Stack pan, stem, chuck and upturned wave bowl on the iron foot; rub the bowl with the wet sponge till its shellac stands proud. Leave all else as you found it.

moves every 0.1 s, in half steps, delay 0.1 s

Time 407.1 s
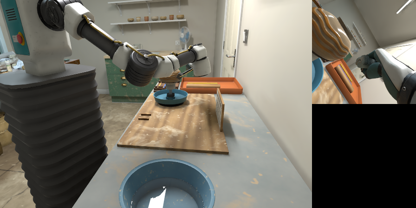C521 R547553518526556578468429562000t516547621i523559625m504557624r488553621l473555609e484530416

R487492503513494497500
R493494501506496498500
hold
hold
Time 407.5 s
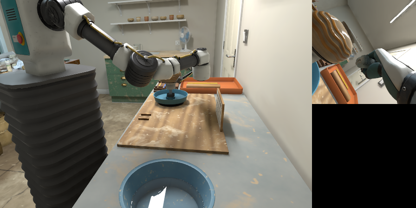C521 R546552519525549584463425555000t516547621i523559625m504557624r488553621l473555609e484531417

R496494501500498500500
R489482499502490487500
R480466498509482474500
R475454498513476463500
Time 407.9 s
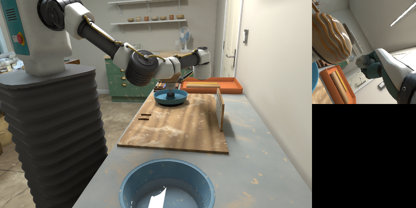C521 R544550519524546586456426552000t516547621i523559625m504557624r488553621l473555609e484531418

R472450498516474460500
R470452499519472457500
R467456499522472458500
R467460502523472459500
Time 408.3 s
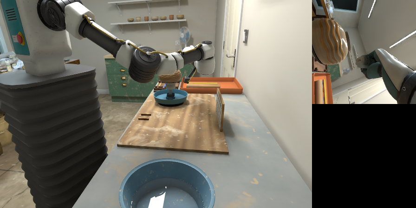C521 R538539519516526595425441529000t516547621i523558625m504557625r488553621l473555609e487528420

R467464505524474461500
R467470507526474462500
R465474509527474464500
R469482510523478472500
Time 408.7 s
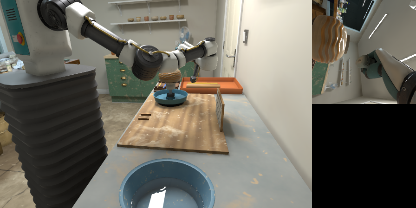C521 R531532520502504600408462503000t516547621i523558625m504557625r488553621l473555609e489528428

R475488511519482479500
R482492507511488485500
R488492505506494492500
hold
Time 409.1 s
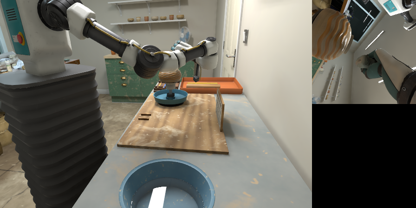C521 R527530522493495600404473491000t516547621i523558625m504557625r488553621l473555609e490528434

hold
hold
R496506520483500502500
R493516541466500503500
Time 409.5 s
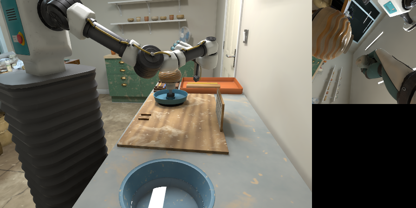C521 R527530522492495600404473491000t516547621i523558625m504557625r488553621l473555609e490528434

R493524559454502502500
R495530565446506501500
R497530564445510500500
R500530558445512497500
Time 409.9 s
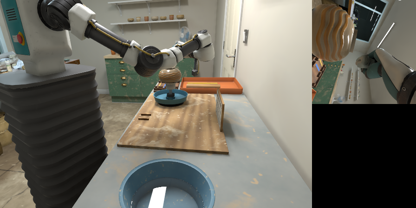C521 R526539536495534594405471506000t516547621i523558625m504557625r488553621l473555609e489530445

R503532553445516494500
R506532547445520492500
R505532540447522490500
R502532533450522488500
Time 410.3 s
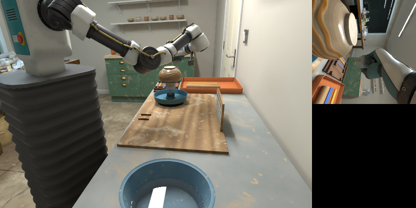C521 R528548546508567574406481528000t516547621i523558625m504557625r488553621l473555609e486530460

R497534524447522485500
R493536514446522483500
R487534506448520482500
R480534496449516483500
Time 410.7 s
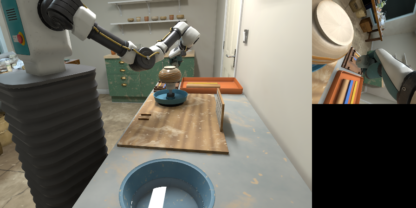C521 R529555548524586546410502543000t515547621i523558625m504557625r488553621l473555609e481531471

R474532485450512485500
R472528474454508487500
R477520467468506490500
R485510468484502493500
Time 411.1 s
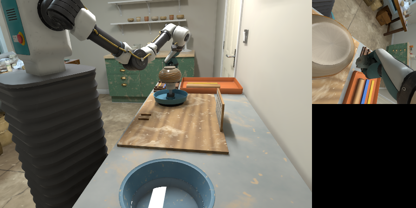C521 R524563544535593513415526545000t515547621i523558625m504557625r488553621l473555609e472533482

R491504474493500498500
R494500481497500500500
R494500481
R495500478500502500500
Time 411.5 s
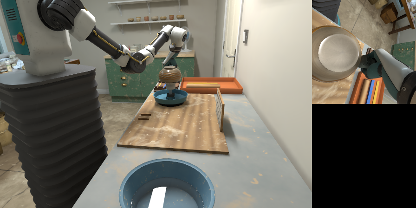C521 R523564538537592509416530545000t515547621i523558625m504557625r488553621l473555609e470536481

R503500482500508503500
R514500485500516503500
R521500487501522504500
R524500485501526504500
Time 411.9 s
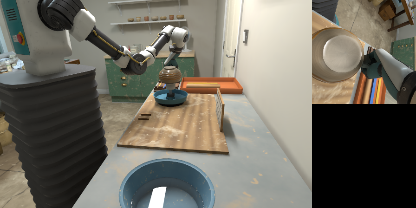C521 R525565535536593505420528553000t515547621i523558625m504557625r488553621l473555609e472537476

R528500481501530504500
R527500477500530506500
R525500474501532507500
R523498472502534506500
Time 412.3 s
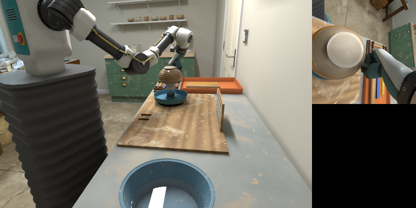C521 R531565531532595497432524569000t515547621i523558625m504557625r488553621l473555609e475537472

R522498468501534504500
R518498466501532504500
R514498467501530502500
R511500470501528502500
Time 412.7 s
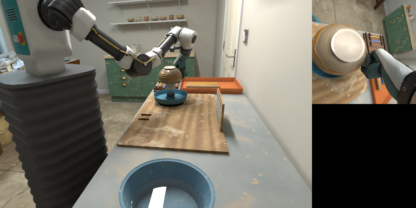C521 R535566525527596492448522582000t515547621i523558625m504557625r488553621l473555609e477537467

R507498471500524503500
R505498475500520503500
R508496485500512500500
R510496494
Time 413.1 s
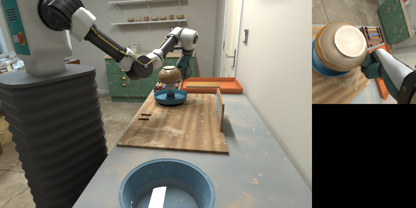C521 R538566520524596487463521590000t515547621i523558625m504557625r488553621l473555609e478539461

R510496499
R507496502
R503494503
hold
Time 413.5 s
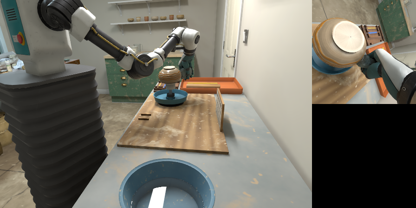C521 R540566520524596487463522590000t515547621i523558625m504557625r488553621l473555609e479538462

hold
hold
R484462511507502486500
R467432523513502475500
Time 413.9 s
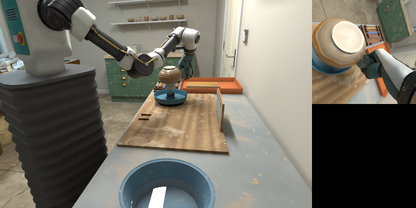C521 R540565520525596487463522590000t515547621i523558625m504557625r488553621l473555609e479537462

R454442532512496480500
R452474528507496489500
R484488487502524493500
R517488440500558497500
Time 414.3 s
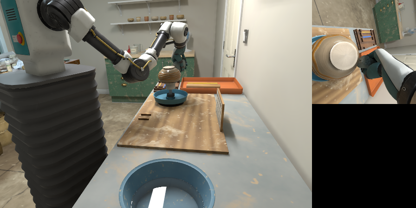C521 R532555526537593494466519592000t515547621i523558625m504557625r488553621l473555609e474542463

R518492416502568499500
R500496423502556499500
R499498480498514501500
R505496546498472504500
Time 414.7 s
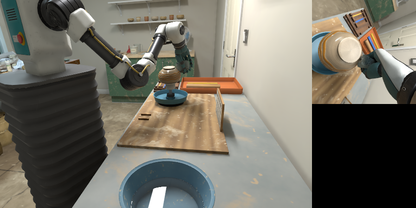C521 R535555510533592480506519598000t516547621i523558625m504557625r488553621l473555609e473546450

R494502579498452504500
R480510572500456506500
R496508517500488506500
R519502457498524504500
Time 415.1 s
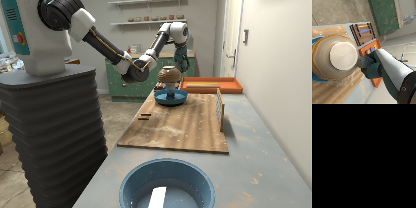C521 R534557524532594488479520596000t516547621i523558625m504557625r488553621l473555609e474543462

R518498419500544500500
R499498425502540499500
R491490484502506496500
R493484551500472494500
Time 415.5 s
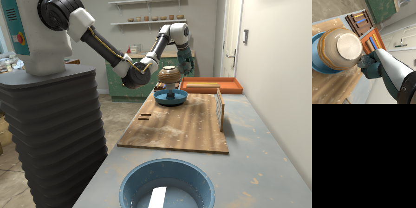C521 R537557510529594481502519598000t516547621i523558625m504557625r488553621l473555609e475544449

R480486581499454493500
R466494568501456492500
R485496513500490494500
R512492458502524499500
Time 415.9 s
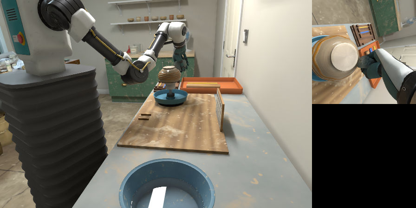C521 R533555525537592490476520595000t516547621i523558625m504557625r488553621l473555609e473544461

R516496426501544502500
R507504431500540503500
R507506486498508507500
R510508549498472510500
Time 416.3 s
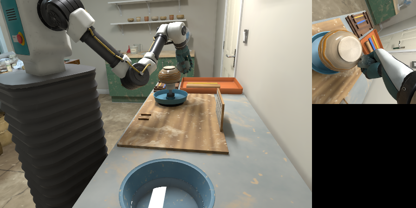C521 R536556512532593482498520598000t516547621i523558625m504557625r488553621l473555609e475545451

R495516586496454514500
R481526579496458517500
R503536519496488520500
R531544450494524521500
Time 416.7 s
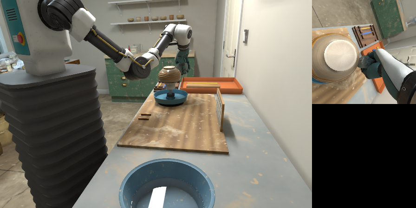C521 R536562526524596486473521594000t515547621i523558625m504557625r488553621l473555609e476539465

R526546404497544521500
R503544405498542520500
R495532475497510515500
R496520554498474513500
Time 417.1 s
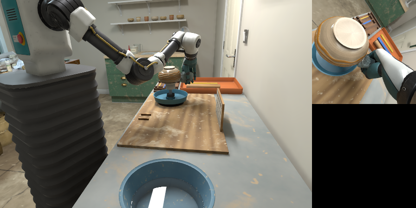C521 R539571509506598480493521598000t516547621i523558625m504557625r488553621l473555609e479541451

R477508596498454510500
R459502588497454505500
R481500524497486503500
R516500454500522500500
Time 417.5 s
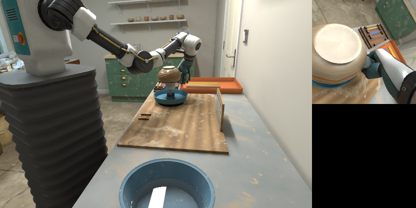C521 R534574526505598480465521591000t515547621i523558625m504557625r488553621l473555609e478535470

R523500410502544499500
R506500408502542499500
R498496476502512499500
R500492552500476497500
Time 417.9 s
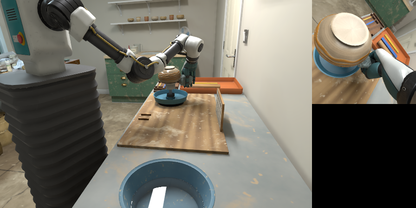C521 R538574510501598479489520597000t515547621i523558625m504557625r488553621l473555609e479540454

R484484598500454497500
R466478592500454494500
R488478529502484490500
R523482454502522487500
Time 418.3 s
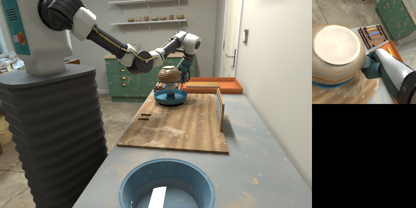C521 R534572527509598481465521591000t515547621i523558625m504557625r488553621l473555609e478535470

R530480406504542486500
R512476406504542486500
R499464477504512486500
R494456561504476486500
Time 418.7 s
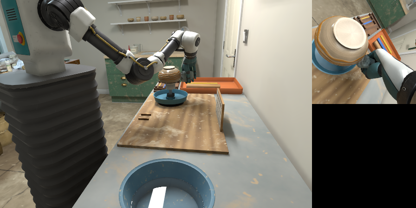C521 R540568510513597480491521597000t516547621i523558625m504557625r488553621l473555609e479541452

R475456597503458485500
R457464585503456485500
R461478549502470490500
R479488515502486496500
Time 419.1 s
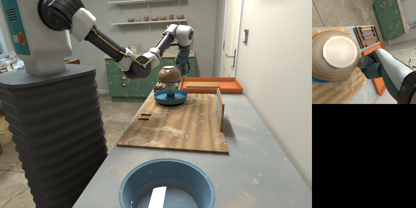C521 R535560528528595489467521592000t515547621i523558625m504557625r488553621l473555609e476539466

R492494499500494500500
R496498498
hold
hold
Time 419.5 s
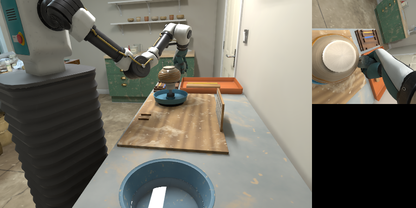C521 R533560528529595490463521591000t515547621i523558625m504557625r488553621l473555609e475539468

hold
hold
R511484467505518493500
R522476434505538488500
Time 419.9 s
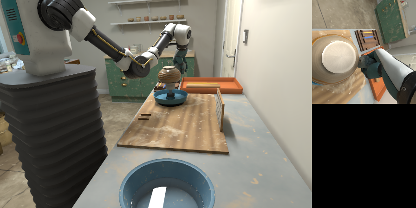C521 R534559526530595489468520593000t515547621i523558625m504557625r488553621l473555609e475540465

R514476415504546486500
R497482429502538487500
R488484486502506490500
R486484549502470493500
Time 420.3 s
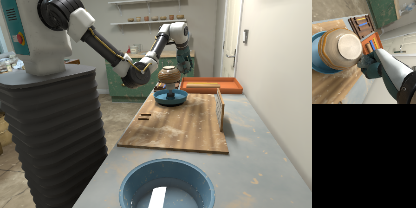C521 R536556513534593484493520598000t516547621i523558625m504557625r488553621l473555609e475544451

R474492575500452497500
R467502566499456498500
R492504515498488501500
R521498463500524503500
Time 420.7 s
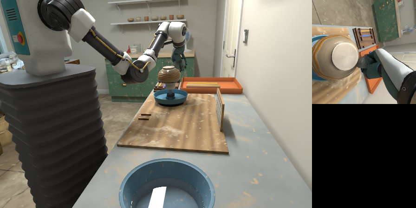C521 R532555526539592494467520592000t515547621i523558625m504557625r488553621l473555609e473544462

R527502427498544504500
R515506429500540506500
R507504486500508506500
R499500551498472504500
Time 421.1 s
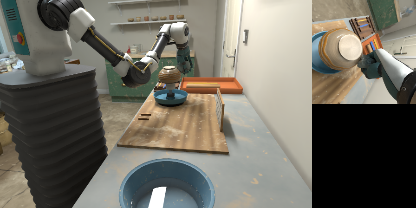C521 R537556513533593485490520598000t516547621i523558625m504557625r488553621l473555609e476544451

R475498582498452501500
R459498569500456497500
R482492516502488496500
R513486457502524493500
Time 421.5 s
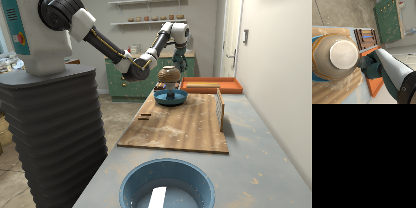C521 R532557528535593494463520591000t515547621i523558625m504557625r488553621l473555609e474542464

R519486423502542493500
R507490428502540493500
R495492485502508496500
R491492548500472497500
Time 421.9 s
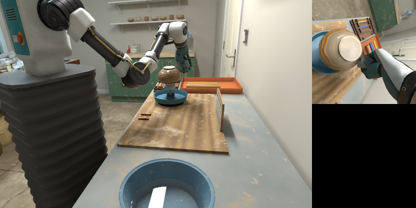C521 R536555514537592486488520597000t516547621i523558625m504557625r488553621l473555609e475544452

R476498576498454501500
R468506564498458504500
R496508514498490507500
R531510463497524508500
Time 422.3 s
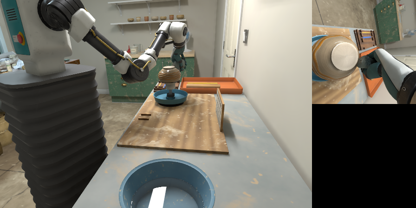C521 R532556527537593495463520591000t515547621i523558625m504557625r488553621l473555609e474542463

R540518424495544512500
R530530421496542517500
R517536480494510518500
R508536549494476518500
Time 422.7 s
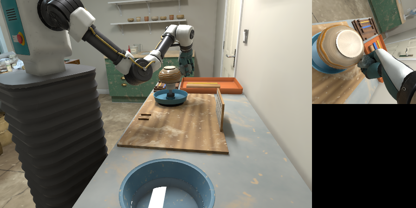C521 R539561513525595484484521597000t515547621i523558625m504557625r488553621l473555609e478542453

R480534588494458518500
R451534587492454518500
R468530533493478516500
R511524464495514512500
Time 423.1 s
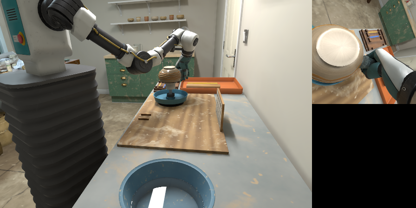C521 R534570529516597484455521587000t515547621i523558625m504557625r488553621l473555609e477535471

R531518416497540508500
R516514405498546507500
R502506459500518503500
R494500536500482500500
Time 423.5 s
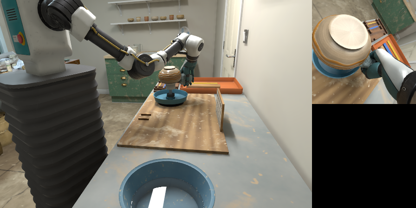C521 R538574513505598479476521595000t515547621i523558625m504557625r488553621l473555609e480538459

R474492586500458500500
R452488588500450500500
R472490538502476499500
R516494470500516497500
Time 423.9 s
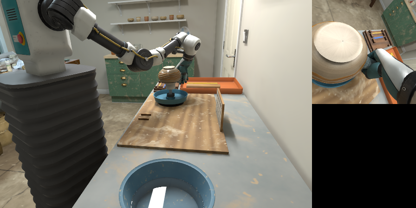C521 R533574529510598482452521585000t515547621i523558625m504557625r488553621l473555609e478533473

R537494421502540496500
R528490407503546495500
R509484461503520492500
R497480542504480489500
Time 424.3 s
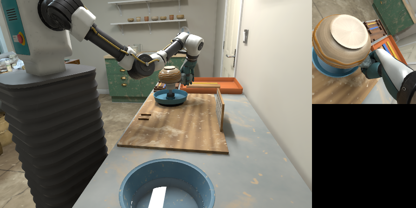C521 R539573514508598480476521595000t515547621i523558625m504557625r488553621l473555609e480537460

R474472593505456488500
R450464595505452488500
R471462540504478486500
R518462469507516486500
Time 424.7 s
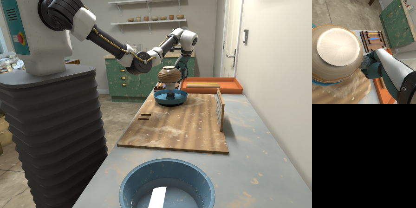C521 R533567531521597488452521585000t515547621i523558625m504557625r488553621l473555609e477535471

R537466421507538486500
R524468411507542486500
R503476436504532489500
R492488470500516494500
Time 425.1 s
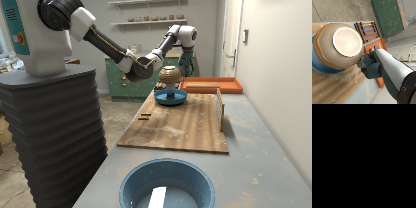C521 R540561515527595486477520595000t515547621i523558625m504557625r488553621l473555609e478540457

R492496494499506498500
R496498501500502500500
R497498500
hold
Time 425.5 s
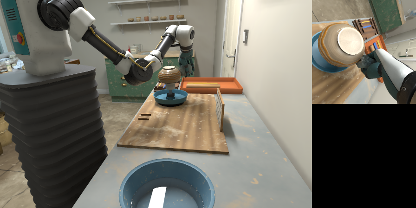C521 R539560514528595485482520596000t515547621i523558625m504557625r488553621l473555609e478542452

hold
hold
R489482528500494494500
R480468557502486490500
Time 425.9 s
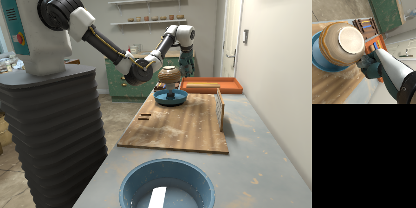C521 R539560513528595485482521596000t515547621i523558625m504557625r488553621l473555609e478542452

R462472569504474489500
R455484555505470490500
R478486508503494492500
R510486457502526493500
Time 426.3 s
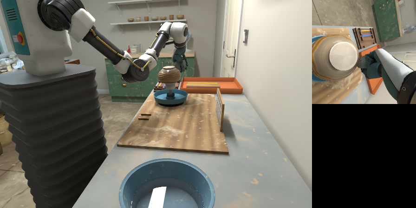C521 R533555525537592492470520593000t515547621i523558625m504557625r488553621l473555609e473543462

R517492430502542496500
R507498434502538499500
R502498487500506500500
R498498547497470503500
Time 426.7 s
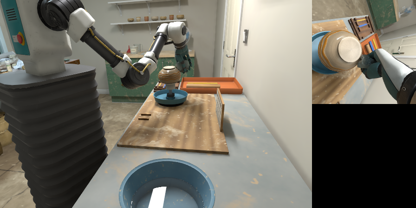C521 R536555513536592485492519598000t516547621i523558625m504557625r488553621l473555609e474545451

R480502578497452505500
R468508570498454507500
R493508516498488504500
R526502459500524503500
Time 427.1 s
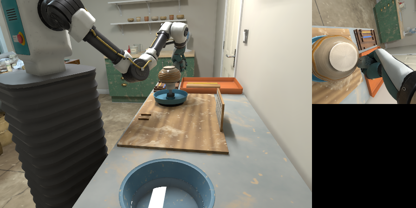C521 R533557527536593493465520591000t515547621i523558625m504557625r488553621l473555609e474542464

R528498426500542500500
R513496426502540499500
R494490484502506496500
R483484548502470493500
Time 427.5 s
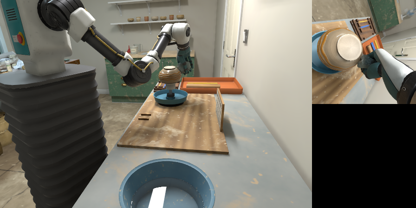C521 R537557514533593485487520597000t516547621i523558625m504557625r488553621l473555609e476543452

R464486578502452493500
R456492562502456493500
R484496511502490496500
R520494462500524497500
